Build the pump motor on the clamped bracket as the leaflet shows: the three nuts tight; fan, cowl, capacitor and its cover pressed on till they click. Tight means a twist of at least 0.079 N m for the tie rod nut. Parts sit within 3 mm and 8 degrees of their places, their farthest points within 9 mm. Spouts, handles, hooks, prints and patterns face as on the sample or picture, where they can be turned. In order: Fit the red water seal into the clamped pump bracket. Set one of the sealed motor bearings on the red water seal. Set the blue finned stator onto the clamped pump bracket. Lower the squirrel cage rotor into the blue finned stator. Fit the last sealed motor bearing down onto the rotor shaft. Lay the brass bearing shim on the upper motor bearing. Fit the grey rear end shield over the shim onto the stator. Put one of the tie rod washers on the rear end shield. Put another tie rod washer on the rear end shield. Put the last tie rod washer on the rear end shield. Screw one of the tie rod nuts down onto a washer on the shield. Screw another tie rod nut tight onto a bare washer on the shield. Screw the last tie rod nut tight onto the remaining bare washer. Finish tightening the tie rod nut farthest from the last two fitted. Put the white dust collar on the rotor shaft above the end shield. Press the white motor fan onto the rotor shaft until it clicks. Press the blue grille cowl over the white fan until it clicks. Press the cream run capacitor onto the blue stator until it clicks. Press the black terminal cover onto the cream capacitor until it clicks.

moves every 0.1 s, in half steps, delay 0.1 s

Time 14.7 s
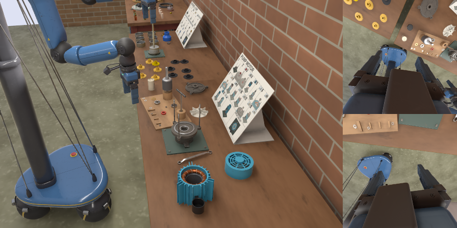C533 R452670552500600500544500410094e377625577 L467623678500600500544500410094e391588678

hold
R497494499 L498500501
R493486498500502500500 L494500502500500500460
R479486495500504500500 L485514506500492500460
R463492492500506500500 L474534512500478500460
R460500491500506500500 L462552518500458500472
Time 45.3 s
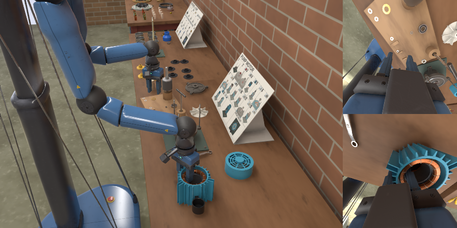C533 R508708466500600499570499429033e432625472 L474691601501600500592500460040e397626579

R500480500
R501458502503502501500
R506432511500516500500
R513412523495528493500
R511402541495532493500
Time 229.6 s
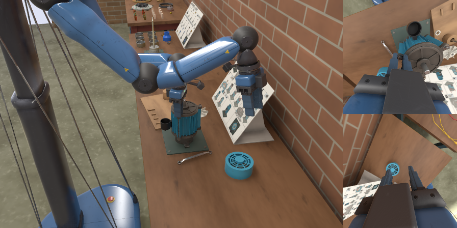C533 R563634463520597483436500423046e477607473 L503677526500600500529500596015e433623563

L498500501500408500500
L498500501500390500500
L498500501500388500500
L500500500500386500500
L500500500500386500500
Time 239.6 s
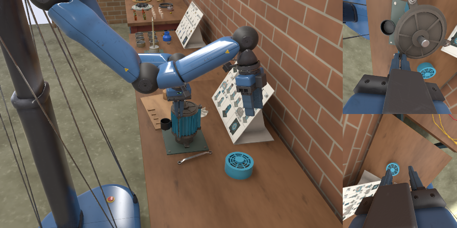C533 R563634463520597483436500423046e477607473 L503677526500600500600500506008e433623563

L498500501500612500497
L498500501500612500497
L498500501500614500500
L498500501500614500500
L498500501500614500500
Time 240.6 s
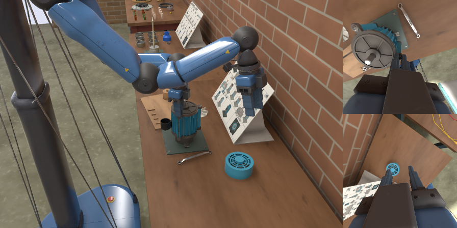C533 R563634463520597483436500423046e477607473 L503677526500600500449500414008e433623563

L498500501500614500500
L498500501502614499500
L498500501500612500500
L498500501500612500500
L499500503500614500500
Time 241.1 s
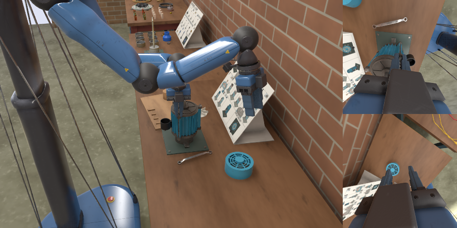C533 R563634463520597483436500423046e477607473 L503677526500600500400500495008e433623563

L499500503502614499500
L498500501502612499500
L500500500500614500500
L500500500500614500500
L500500500500614500500
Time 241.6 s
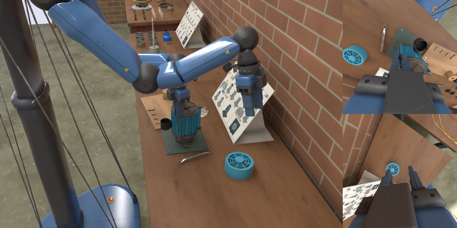C533 R563634463520597483436500423046e477607473 L503677526500600500459500591008e433623563

L500500500500606500510
L500500500500564500507
L500500500500522500500
hold
hold
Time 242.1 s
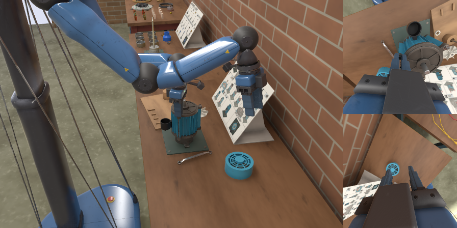C533 R563634463520597483436500423046e477607473 L503677526500600500529500596008e433623563

hold
L501500502500492500500
L498498501500454500500
L496500501500412500500
L497500499500394500500
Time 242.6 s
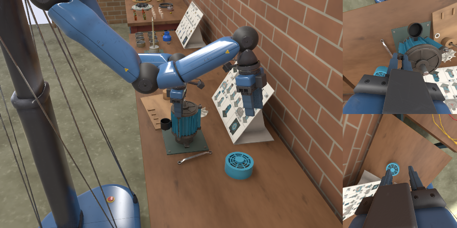C533 R563634463520597483436500423046e477607473 L503677526500600500514500599015e433623563

L497500499500392500500
L499500496500392500500
L499500496500392500500
L500498496500392500500
L503498497500392500497
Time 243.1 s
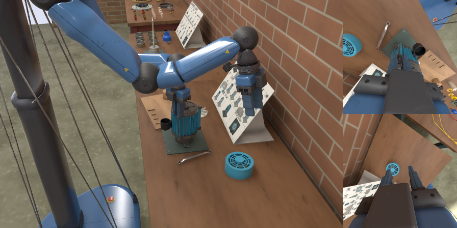C533 R563634463520597483436500423046e477607473 L503677525500600500422500563015e433623563

L503500497500390500500
L504500499500398500500
L502502499500438500500
L500504500500480500494
hold
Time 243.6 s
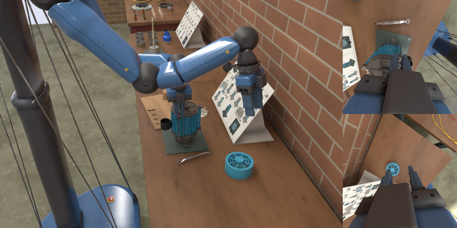C533 R563634463520597483436500423046e477607473 L504677524500600500402500479012e434623563

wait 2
L500502500500500500497
L500502500500500500497
L500502500500500500497
L500502500500502500497
L500502500500502500497
L500502500500508500497
L497502499500550500497
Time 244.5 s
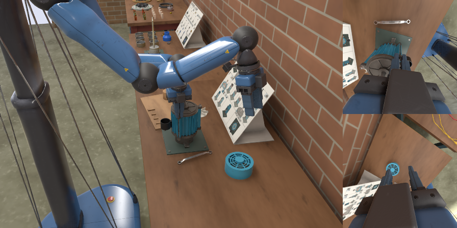C533 R563634463520597483436500423046e477607473 L503677524500600500403500478008e434623563

L496502500500594500497
L494502500500614500497
L494502502500618500500
L495502504500618500500
L495502504500618500500
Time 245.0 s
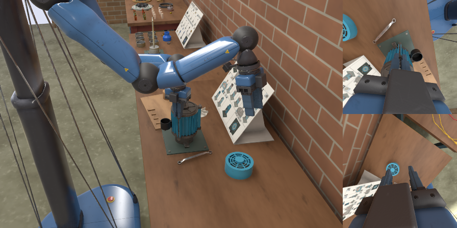C533 R563634463520597483436500423046e477607473 L503677525500600500416500555008e433623563

L496502506500618500500
L498500505500610500500
L497500503500568500500
hold
L498500501
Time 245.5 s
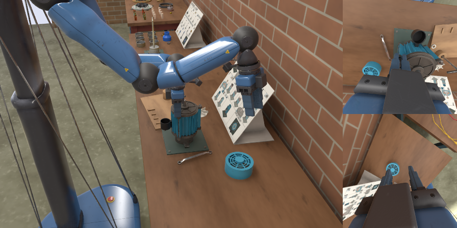C533 R563634463520597483436500423046e477607473 L502677526500600500497500600008e432624564

hold
L498500501501506502500
L499500503501536502500
L500500504500560500500
L499500503500544500500
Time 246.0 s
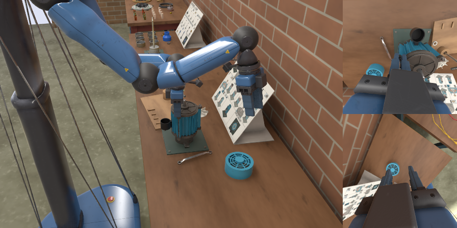C533 R563634463520597483436500423046e477607473 L502677526500600500510500599008e432623564

L499500503500516500500
hold
hold
L498500501500500500510
L498500501500500500504
L498500501500476500500
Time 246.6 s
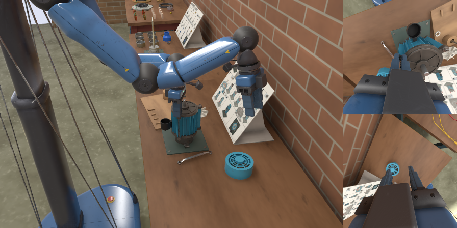C533 R563634463520597483436500423046e477607473 L502677526500600500529500596008e432624564

L499500498501432502500
L499500496501400502500
L499502498500390500500
L499502498500390500500
L501502497498390501500
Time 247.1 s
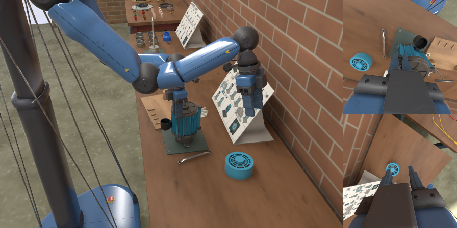C533 R563634463520597483436500423046e477607473 L502677525500600500455500589012e432623563

L503498497498390501500
L505498496500392500500
L506500498500392500500
L506500498500390500500
L504498499500416500494
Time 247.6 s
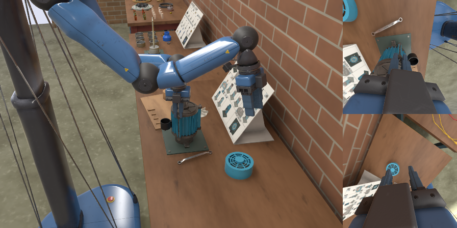C533 R563634463520597483436500423046e477607473 L503678525500600500400500506012e433623563

L502498499500462500500
L500500500500490500500
hold
hold
hold
L498500501500546500500
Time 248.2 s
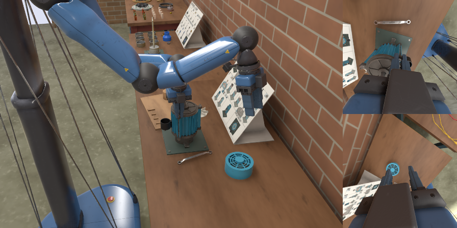C533 R563634463520597483436500423046e477607473 L504677524500600500403500477009e433623563

L496500500500592500500
L494500502500606500500
L494500502500606500500
L494500502500606500500
L495500504500606500500
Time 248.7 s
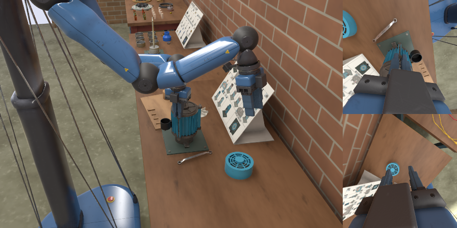C533 R563634463520597483436500423046e477607473 L503677525500600500413500550010e433623563

L496500506500606500500
L498500505500598500500
L497500503500562500500
hold
hold
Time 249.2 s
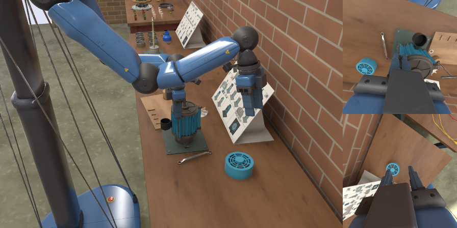C533 R563634463520597483436500423046e477607473 L502677525500600500482500598010e432624564

hold
L500500500500500500510
L500500500500500500503
hold
hold
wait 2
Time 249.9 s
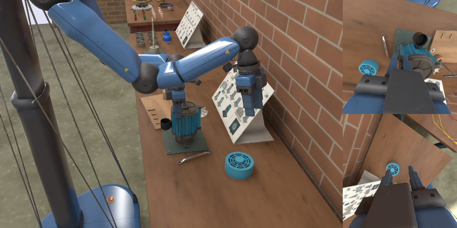C533 R563634463520597483436500423046e477607473 L502677525500600500483500599013e432623564

hold
hold
hold
L501484502502492499500
L501472504502480499500
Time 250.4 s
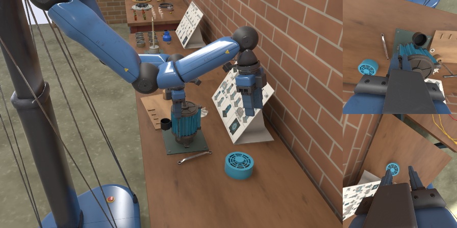C533 R563634463520597483436500423046e477607473 L502677525500600499483500598012e432624564

L506472504500454500500
L509478507500428500500
L512484508500418500500
L517488511500416500500
L519492512500416500500
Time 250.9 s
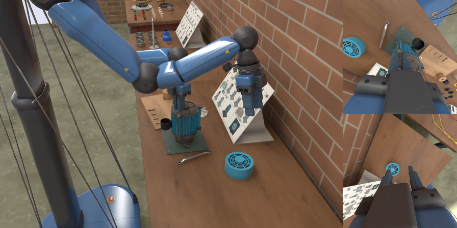C533 R563634464520597483436500423046e477607473 L504671527500600500431500573013e433623564

L519496512500416500500
L518500515500418500500
L518500515500418500500
L519498512500416500500
L519500512500416500500
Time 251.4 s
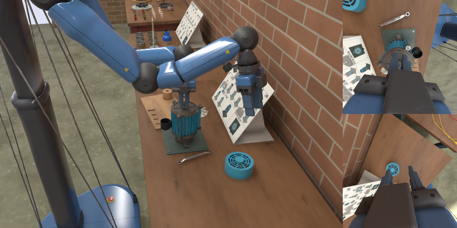C533 R563634463520597483436500423046e477607473 L510670531500600500400500501013e437622564

L518502515500416500500
L520502514500416500500
L519504512500416500500
L518504513500416500500
L516500515500418500500
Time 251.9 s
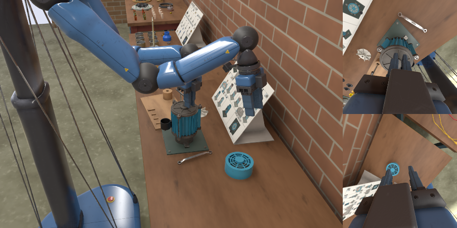C533 R563634463520597483436500423046e477607473 L515671534500600500431500428013e441620564

L517496517500418500500
L514492516500416500500
L514490514500416500500
L514490516500418500500
L515492518500416500500
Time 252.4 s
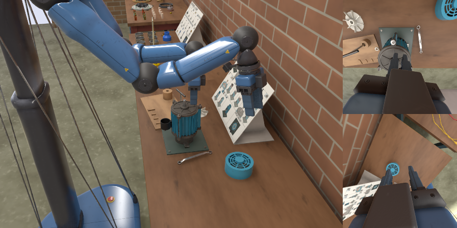C533 R563634463520597483436500423046e477607473 L520670539500600500504500400013e444618565

L517494517500416500500
L516496515500418500500
L514500516500416500500
L514502516500416500500
L514508514500416500500
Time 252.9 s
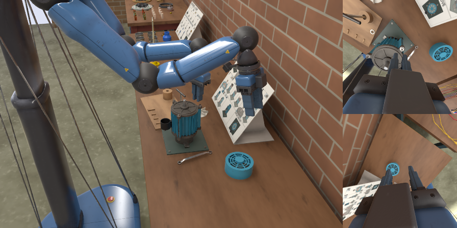C533 R563634463520597483436500423046e477607473 L524669544499600500575500434013e448616566

L512514510500416500500
L507520508500416500500
L504524505502420499500
L501528502502446499500
L500526500499476498500
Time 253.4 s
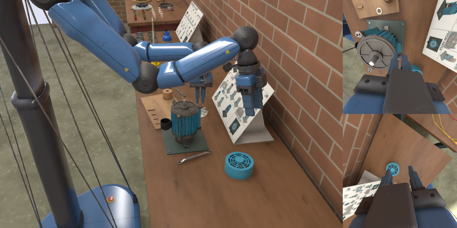C533 R563634463520597483436500423046e477607473 L527674546499600500600501505013e450615567

L498516501499492498500
hold
hold
L499500498500500500494
hold
hold
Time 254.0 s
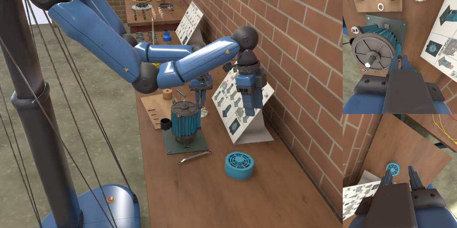C533 R563634463520597483436500423046e477607473 L527677546500600500599500512012e450615567

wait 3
L500500500500500500497
L500500500500500500497
L500500500500500500497
L500500500500502500497
L500500500500502500497
L500500500500500500497
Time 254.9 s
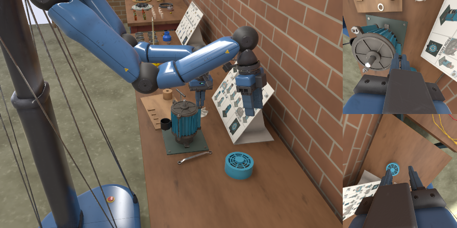C533 R563634463520597483436500423046e477607473 L527677546500600500599500511008e450615567

L500500500500524500497
L502500499500566500497
L504500499500594500497
L504500499500604500497
L503500497500606500497
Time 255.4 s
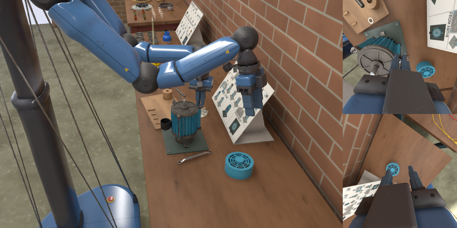C533 R563634463520597483436500423046e477607473 L527677546500600500591500459008e450615567

L503500497500604500497
L500500496500604500497
L500500496500604500500
L500500496500604500497
L499500496500604500497
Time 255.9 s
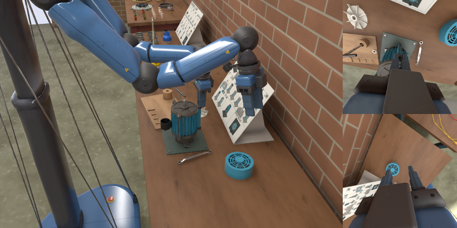C533 R563634463520597483436500423046e477607473 L528677545500600500514500401008e451614566

L498500494500604500497
L496500495500606500497
L497500497500606500497
L495500498500604500497
L496500500500580500500
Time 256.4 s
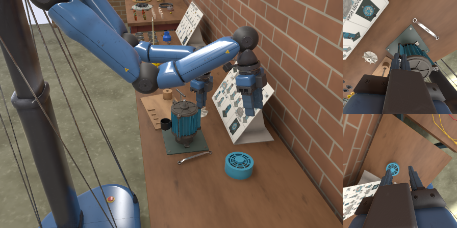C533 R563634463520597483436500423046e477607473 L528677543500600500423500436008e451614566

L497500499500538500497
L498500501
hold
hold
L498500501502534499500
L496500500502564499500
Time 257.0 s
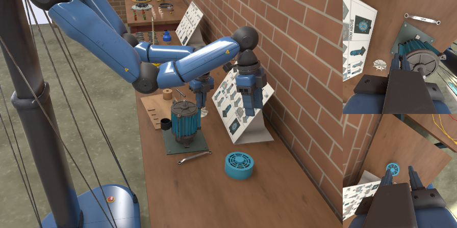C533 R563634463520597483436500423046e477607473 L527677543500600499409500458008e451615566

L496500501500546500500
L498500501
hold
hold
L498500501500500500510
L498500501500500500504
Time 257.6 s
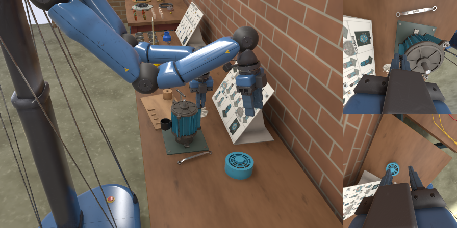C533 R563634463520597483436500423046e477607473 L527677543500600500401500489008e450615566

L501500502500476500500
L503500501500434500500
L503500503500408500500
L502500499500398500500
L505500496500394500500
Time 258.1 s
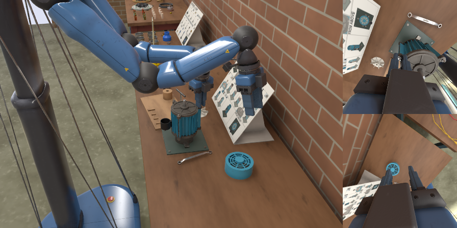C533 R563634464520597483436499423046e477607473 L527677545499600500419500442013e451615566

L506506498499394498500
L504504500499396498500
L504502505499396498500
L502498506499398498500
L498498507500398500500
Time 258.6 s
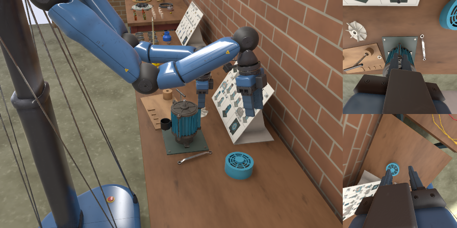C533 R563634463519597483436500423046e477607473 L528678544500600500505500400012e451614566

L496498506500398500500
L497498503500398500500
L496500501500398500500
L497500503500398500500
L494500500498398501500
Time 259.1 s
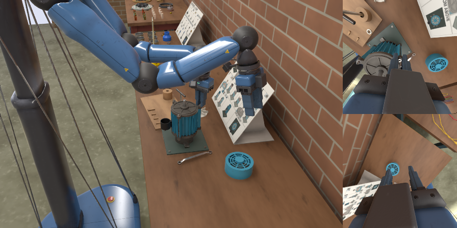C533 R563634464520597483436500423046e477607473 L528677546500600501586501449013e451615567

L492500496498398501500
L492498495500422500494
L496498495500464500500
L499500496500492500500
hold
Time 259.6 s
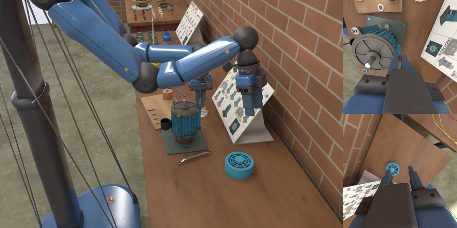C533 R563634463520597483436500423046e477607473 L527677546500600500599500512010e450615567

hold
hold
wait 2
L501500497500544500500
L503500497500588500500
L503500497500602500500
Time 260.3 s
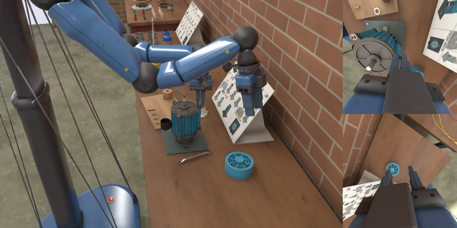C533 R563634464520597483436500423046e477607473 L527677546500600501599500489009e450615567

L502500495500604500500
L502500495500604500500
L500500496498604501500
L500500496500602500500
L501500497500602500500
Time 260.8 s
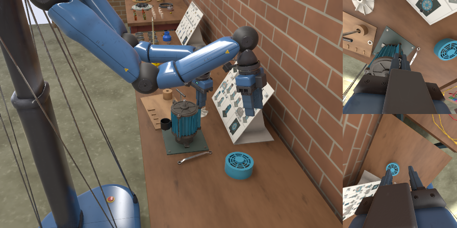C533 R563634463520597483436500423046e477607473 L528677545500600500546500411009e451615566

L501500497500602500500
L500500496500602500500
L499500496500602500500
L499500496500596500500
L499500498500558500500
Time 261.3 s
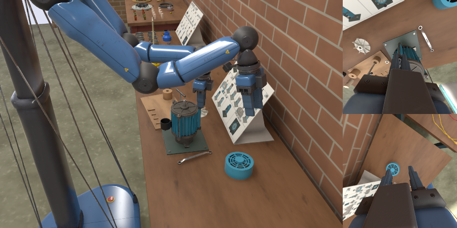C533 R563634463520597483436500423046e477607473 L528677544500600500452500412009e451614566

L499500498500520500500
hold
hold
L497500499500550500500
L495500498500592500500
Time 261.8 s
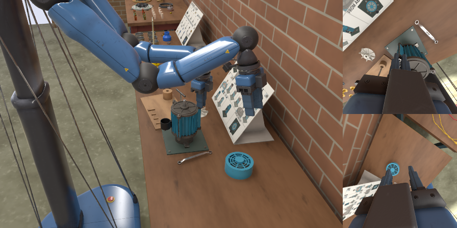C533 R563634464520597483436500423046e477607473 L528677543500600500434500425009e451614566

L496500500500566500500
L496500501500524500500
hold
hold
L499500503500500500510
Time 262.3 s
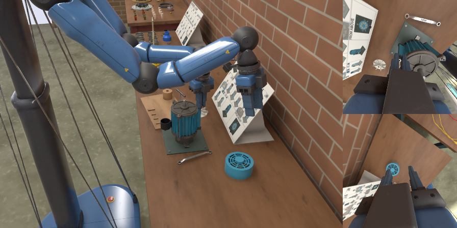C533 R563634463520597483436500423046e477607473 L528677543500600500410500456010e451615566

L499500503500500500503
hold
hold
hold
hold
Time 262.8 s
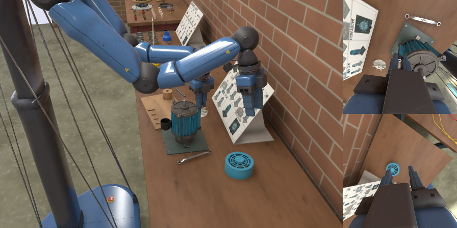C533 R563634463520597483436500423046e477607473 L528677543501600499410500457012e451615566

hold
hold
hold
hold
L496486501500496500500
L493472505500492500521
